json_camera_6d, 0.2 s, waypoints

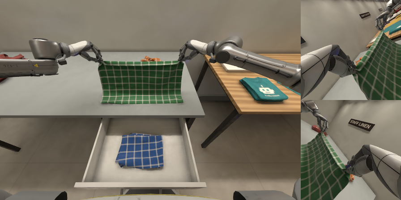R 178 -237 646, -41 30 86, -64 -77 -4, 0, tips 17 44 135, 26 54 136, 6 54 135, -11 52 131. L -292 -233 643, 38 28 88, -60 80 1, 0, tips 17 -41 136, 25 -56 136, 7 -55 136, -11 -52 131. Base. Head 0 49. Camera 1364, 0 -66 -75
{"right": {"position": [0.178, -0.237, 0.646], "rotation": [-0.648, 0.568, -0.507, -0.642, -0.766, -0.036], "gripper": 0.000, "thumb": [0.017, 0.044, 0.135], "index": [0.026, 0.054, 0.136], "middle": [0.006, 0.054, 0.135], "ring": [-0.011, 0.052, 0.131]}, "left": {"position": [-0.292, -0.233, 0.643], "rotation": [0.699, 0.537, -0.473, -0.604, 0.797, 0.013], "gripper": 0.000, "thumb": [0.017, -0.041, 0.136], "index": [0.025, -0.056, 0.136], "middle": [0.007, -0.055, 0.136], "ring": [-0.011, -0.052, 0.131]}, "base": [0.000, 0.000, 0.000], "head": [-0.001, 0.849]}

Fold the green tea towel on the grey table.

{"right": {"position": [0.178, -0.242, 0.676], "rotation": [-0.661, 0.563, -0.496, -0.637, -0.770, -0.024], "gripper": 0.000, "thumb": [0.020, 0.064, 0.128], "index": [0.022, 0.041, 0.131], "middle": [0.006, 0.049, 0.133], "ring": [-0.011, 0.052, 0.132]}, "left": {"position": [-0.293, -0.239, 0.674], "rotation": [0.711, 0.531, -0.461, -0.598, 0.801, 0.001], "gripper": 0.000, "thumb": [0.020, -0.064, 0.128], "index": [0.022, -0.041, 0.130], "middle": [0.006, -0.048, 0.133], "ring": [-0.011, -0.052, 0.131]}, "base": [0.000, 0.000, 0.000], "head": [0.000, 0.849]}
